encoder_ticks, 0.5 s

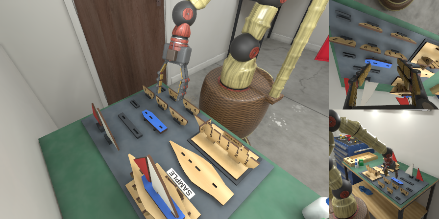R joints 4 -21 29 120 23 33 -48, 471 29 925, 36 19 -92, -45 89 1, 85. Torso joints 51. Base. Camera 765 501 1361, -36 -63 -69, -85 52 -4
2095,1807,2383,3418,2312,2423,1499,85,51,0,0,2048

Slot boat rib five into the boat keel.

2116,1838,2389,3442,2193,2313,1781,85,51,0,0,2048
